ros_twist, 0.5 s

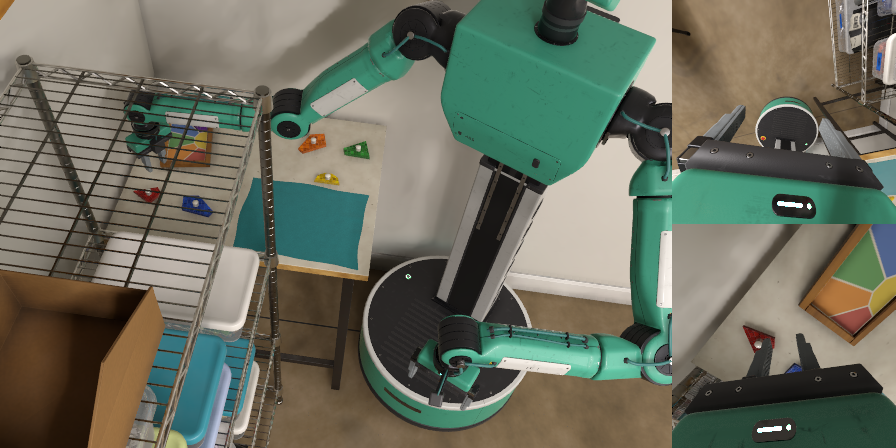R 387 -823 75, 0 0 -100, -99 13 0, 36. L 542 125 166, 0 0 -100, 0 -100 0, 110. Base. Camera 1135 204 1416, -52 -31 -80, -57 82 5

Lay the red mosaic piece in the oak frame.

right_twist: {linear: {x: 0.095, y: 0.023, z: -0.049}, angular: {x: 0.01, y: 0.00, z: 0.30}}
right_gripper: {position: 0.036}
left_twist: {linear: {x: 0.000, y: 0.000, z: 0.000}, angular: {x: 0.00, y: 0.00, z: 0.00}}
left_gripper: {position: 0.110}
cmd_vel: {linear: {x: 0.000, y: 0.000}, angular: {z: 0.000}}
